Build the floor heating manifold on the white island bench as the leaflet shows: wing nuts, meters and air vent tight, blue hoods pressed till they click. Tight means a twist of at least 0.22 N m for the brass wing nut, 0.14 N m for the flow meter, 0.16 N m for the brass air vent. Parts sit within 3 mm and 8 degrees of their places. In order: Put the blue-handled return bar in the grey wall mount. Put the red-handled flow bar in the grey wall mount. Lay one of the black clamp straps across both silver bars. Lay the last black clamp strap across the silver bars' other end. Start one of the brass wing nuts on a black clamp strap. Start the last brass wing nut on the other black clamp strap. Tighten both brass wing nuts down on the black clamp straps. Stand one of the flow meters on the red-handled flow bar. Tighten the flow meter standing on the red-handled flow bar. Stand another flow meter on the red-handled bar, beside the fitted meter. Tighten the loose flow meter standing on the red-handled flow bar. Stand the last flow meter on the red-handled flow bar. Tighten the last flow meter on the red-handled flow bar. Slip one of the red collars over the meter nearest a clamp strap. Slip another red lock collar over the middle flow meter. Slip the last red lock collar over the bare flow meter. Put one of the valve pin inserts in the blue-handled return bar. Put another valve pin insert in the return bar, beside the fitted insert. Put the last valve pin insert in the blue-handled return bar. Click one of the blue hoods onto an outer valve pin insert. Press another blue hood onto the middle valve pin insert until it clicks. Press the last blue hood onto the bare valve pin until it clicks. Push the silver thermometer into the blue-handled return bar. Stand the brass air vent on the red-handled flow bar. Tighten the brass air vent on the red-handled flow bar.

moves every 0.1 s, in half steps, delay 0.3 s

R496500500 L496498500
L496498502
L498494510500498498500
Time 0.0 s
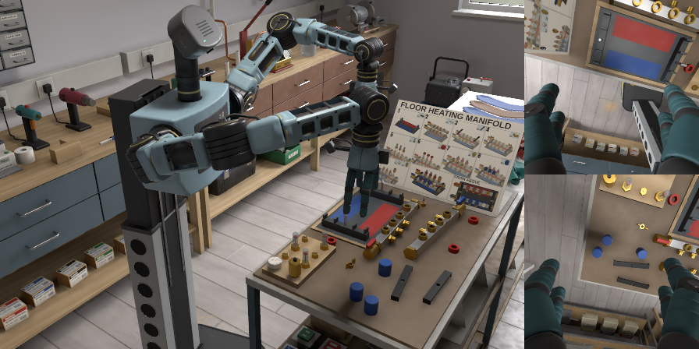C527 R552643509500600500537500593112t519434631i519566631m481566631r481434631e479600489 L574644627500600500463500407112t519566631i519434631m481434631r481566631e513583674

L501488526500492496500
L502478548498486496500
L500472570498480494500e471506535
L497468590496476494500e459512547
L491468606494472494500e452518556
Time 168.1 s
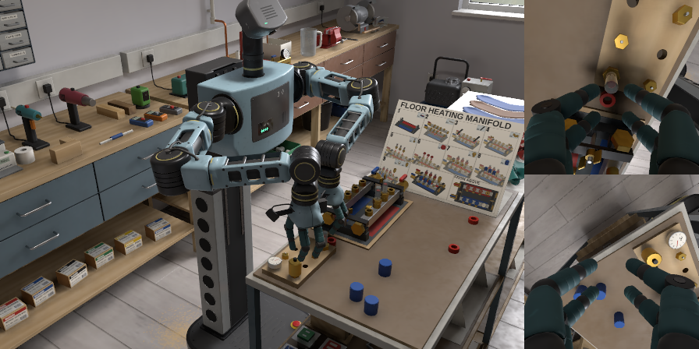C527 R519673501500600500464500593031t519477631i519523631m481523631r481477631e445627516 L540695557500600500407500537022t519519631i519481631m481481631r481519631e571623625

Lt500497499i500504498m500505498r500495498
L498500504t500488494i500520491m500519491r500481491
Lt500480489i500532481m500530482r500470482
Lt500479489i500533480m500528482r500472482
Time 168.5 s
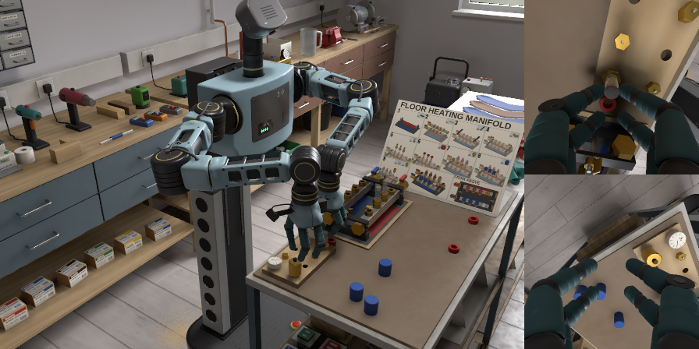C527 R519673501500600500464500593031t519477631i519523631m481523631r481477631e445627516 L540697557500600500407500538013t519514631i519485631m481486631r481513631e571624625

Lm500524485r500476485
Lm500523485r500477485
L500478504i500532481m500522486r500478486
L500440504500498500500
L513400518500484500500i500531481
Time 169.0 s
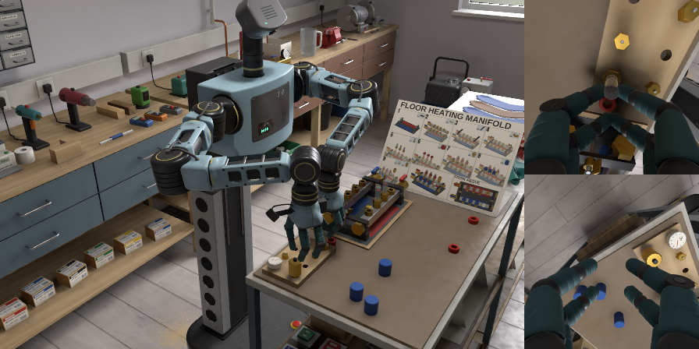C527 R519673501500600500464500593031t519477631i519523631m481523631r481477631e445627516 L539697557500600500407500537009t519512630i519487630m481495627r481505627e571624625

L535370539500462500500t499481490
L562364566502434500500
L585372587502412500500e565424592
L599386605502394500500e566428610
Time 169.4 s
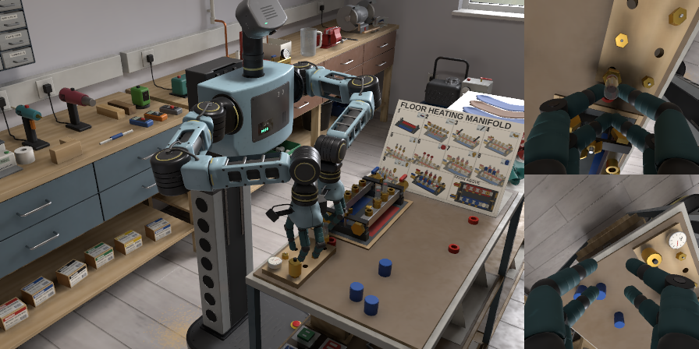C527 R519673501501600500464500593031t519477631i519523631m481523631r481477631e445627516 L541685559500600500405500531009t519512630i519487630m481495627r481505627e574618628

L608402615502384500500
L614418622504376500500
L618432626504370500500
L622454630504366500500
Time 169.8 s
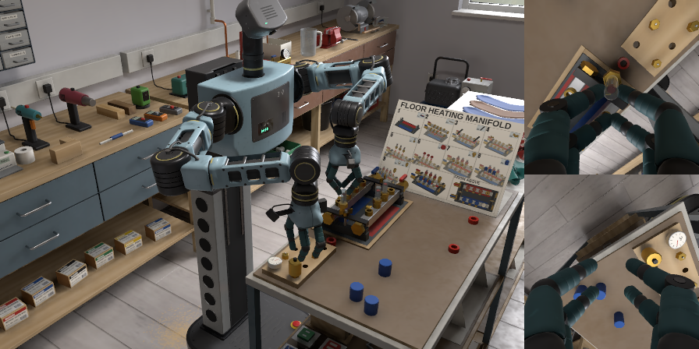C527 R519673501501600500464500593031t519477631i519523631m481523631r481477631e445627516 L555666573500600499402500480009t518512630i519487630m481495627r481505627e585606645

L624478634504362498500
L620514628504368498500e520504633
L610558617504380498500e514522616
L585592593504404498500e511534586
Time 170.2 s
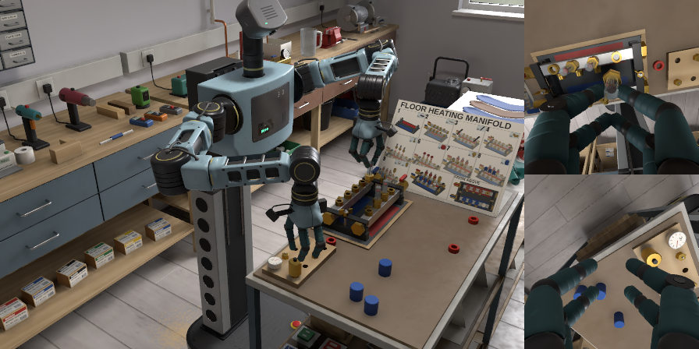C527 R519673501501600500464500593031t519477631i519523631m481523631r481477631e444627516 L574658593500600500439500420009t518512630i519487630m481495627r481505627e592602668

L556612564504436500500e510540552
L531598537502464500500t501481491i499532481e509536522
L513564518
hold
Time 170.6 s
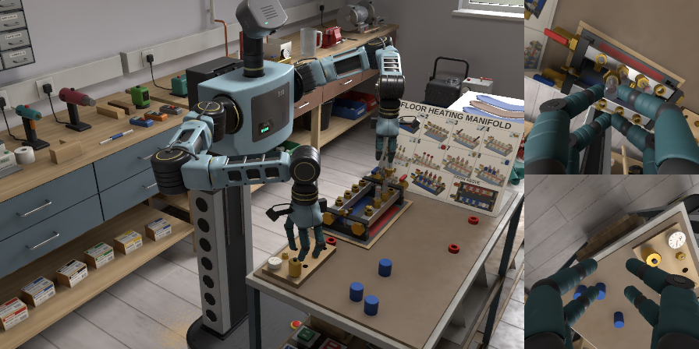C527 R519673501500600500464500593031t519477631i519523631m481523631r481477631e444627516 L590669608500600501492501400009t518512630i519487630m481495627r481505627e594606684

L500508504500498498500
hold
hold
hold
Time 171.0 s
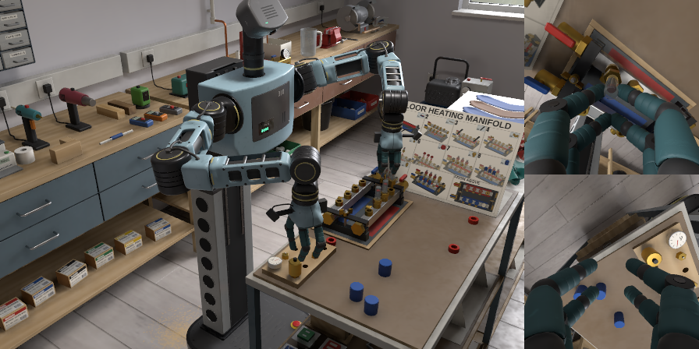C527 R519673501500600500464500593031t519477631i519523631m481523631r481477631e444627516 L591677610500600502499502400009t519512630i519487630m481495627r481505627e595609685

hold
hold
L498498500
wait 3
Lt500482492i499531481m500521487r500479487
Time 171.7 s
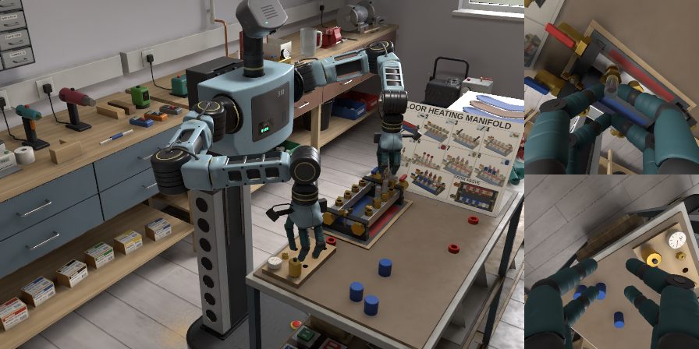C527 R519673501500600500464500593031t519477631i519523631m481523631r481477631e444627516 L591677610500600502499502400009t519512630i519487630m481495627r481505627e595609685

hold
L498500504
L498506504
L498512504
L498518504t500482492i499530482
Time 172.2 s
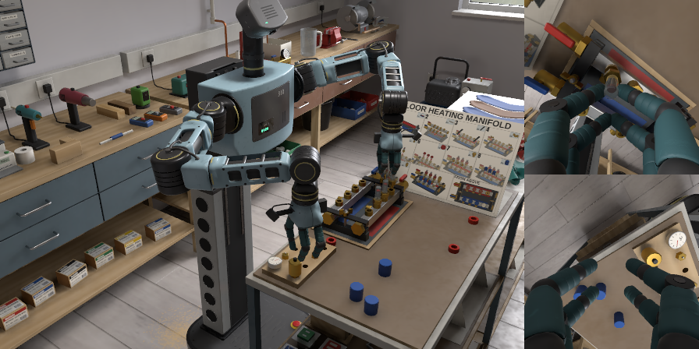C527 R519673501500600500464500593031t519477631i519523631m481523631r481477631e444627516 L591677610500600502499502400009t519512630i519487630m481495627r481505628e595609685

L500518504
L500514504500500498500
Lt500483492i499530482m500520488r500480488
Li499530483
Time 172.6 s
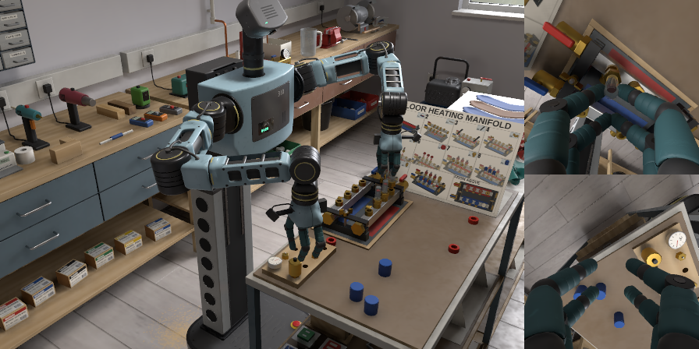C527 R519673501500600500464500593031t519477631i519523631m481523631r481477631e444627516 L591679610500600502499502400009t519512630i519487630m481495627r481505628e595610685

Li499529483
Li499529483
Li499529483
L498500502
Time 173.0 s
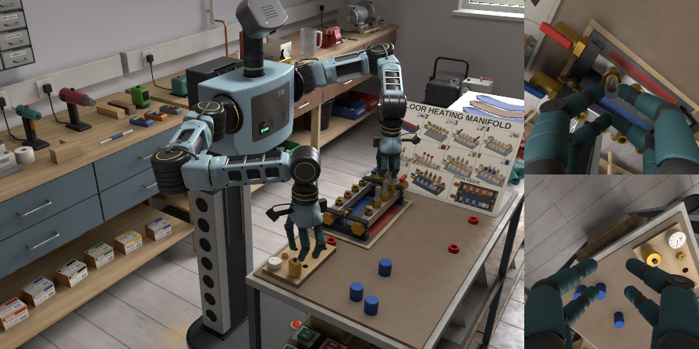C527 R519673501500600500464500593031t519477631i519523631m481523631r481477631e444627516 L591681610501600502499502400009t519512630i519487630m481495627r481505628e595610685

L498504502
L498504506500524500500
L500504514500568500500
L505500520500610500500
L509500524500634500500
L513500522500644500500e499510522
L517500519500648500500e497504522
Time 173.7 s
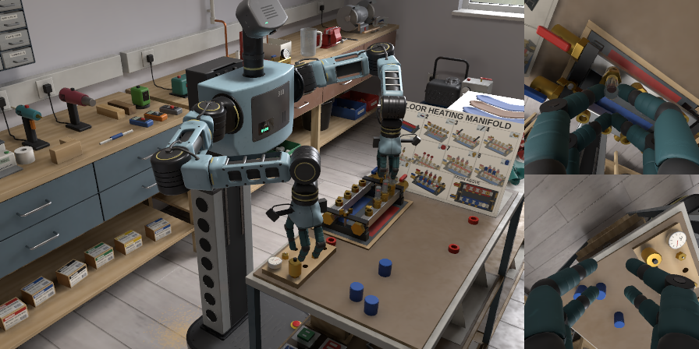C527 R519673501500600500464500593031t519477631i519523631m481523631r481477631e444627516 L591681611501600502480502402009t519512630i519487630m481495627r481505628e595611686

L520500515500650500500e499506516
L522500511500650500500e499506516
L524500507500650500500e500508510
L524500501500648500500e500506508
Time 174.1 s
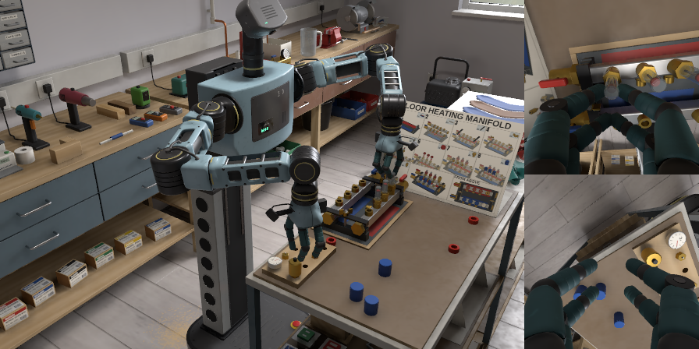C527 R519673501500600500464500593031t519477631i519523631m481523631r481477631e445628516 L593681614502600501417502444009t519513630i519487630m481495627r481505628e595612690

L524500497500648500500e502510498
L522500491500648500500e502506496
L520500487498650500500e504510486
L515500483498650500500e503506484
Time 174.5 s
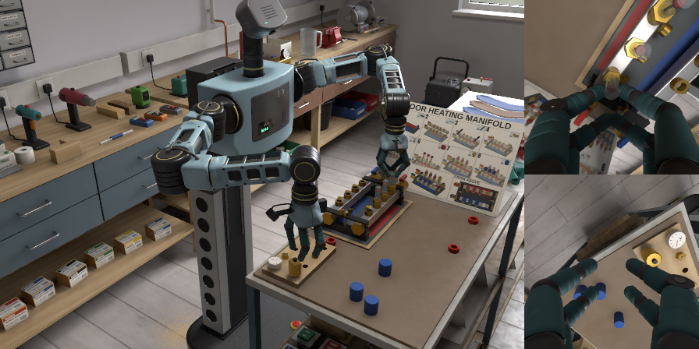C527 R519673501500600500464500593031t519477631i519523631m481523631r481477631e445627516 L597681615502600499403502523009t519513630i519487630m481495627r481505628e595614691

L512500486498626500500e503504484
L506500490500582498500
L502500496
hold
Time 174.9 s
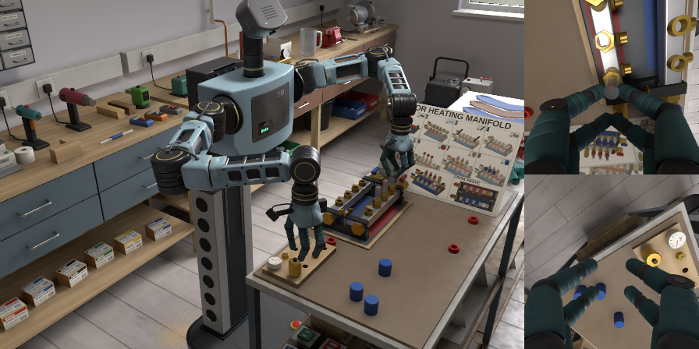C527 R519673501500600500464500593031t519477631i519523631m481523631r481477631e445627516 L600681613500600498450502586009t519513630i519487630m481495627r481505628e595615690

hold
hold
L500500502502496500500t499487495i500523488m500515492r500485492
L500500502504494500500t500496499i500508497m500505498r500495498
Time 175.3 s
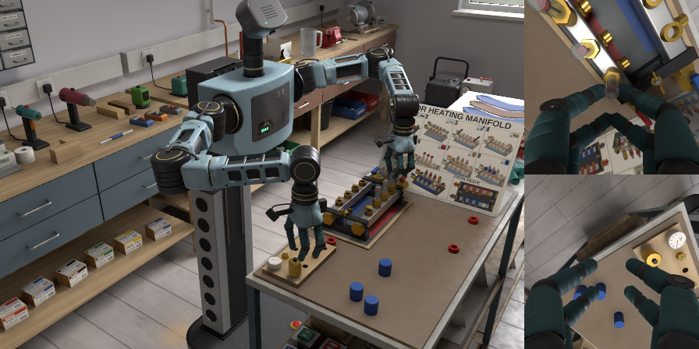C527 R519673501500600500464500593031t519477631i519523631m481523631r481477631e444627516 L601682612500600498473502596009t519513630i519487630m481495627r481505628e595615689

L500500502504490500500t500501500i500499500m500499500r500501500
L498500504502482500500t500503500i500497500m500497500r500503500
L494500510502448500500t500504500i500496500m500496500r500504500
L490500514500410500500
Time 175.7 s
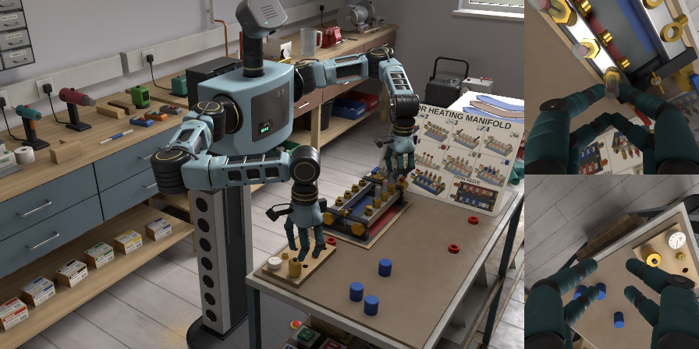C527 R519673501500600500464500593031t519477631i519523631m481523631r481477631e445627516 L601681612500600500471501596011t519514631i519486631m481494628r481506628e595614688

L487500518500378500500
L483498519500362500500i500498500m500495501r500506501e496492514
L480498515500358500500m500493502r500507502
L478498511500356500500t500501500m500493502r500507502
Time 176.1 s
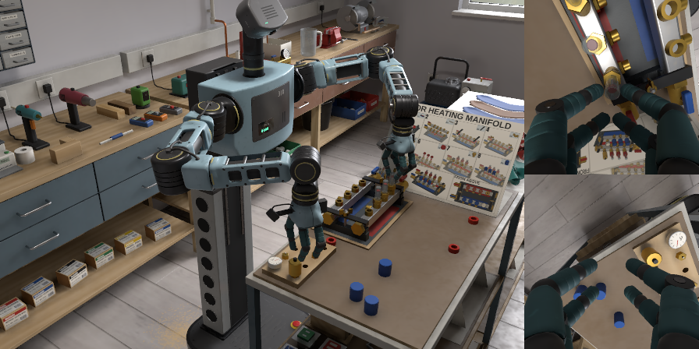C527 R519673501500600500464500593031t519477631i519523631m481523631r481477631e444627516 L600682613500600500437500578019t519518631i519483631m481490628r481510628e595614689

L476500505500356500500m500494502r500506502
L476500503500356500500i500499500
L476500497500356500500e500490492
L478500495500356500500e500486488
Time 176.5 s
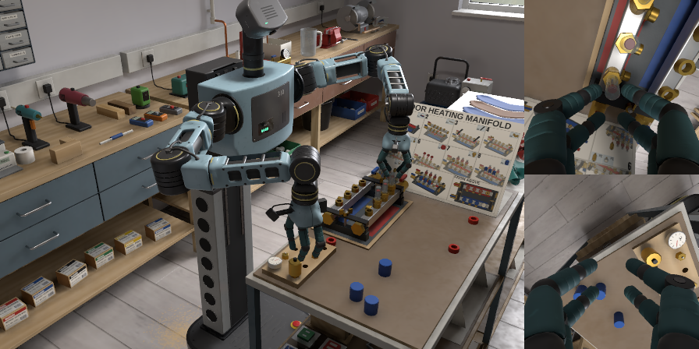C527 R519673501500600500464500593031t519477631i519523631m481523631r481477631e444627516 L597682615500600500401500510021t519518631i519482631m481483630r481516630e595613691

L480498489500354500500
L482498487500354500500
L485498482500356500500
L491500482500362500500t499496500i500504500m500504500r500496500
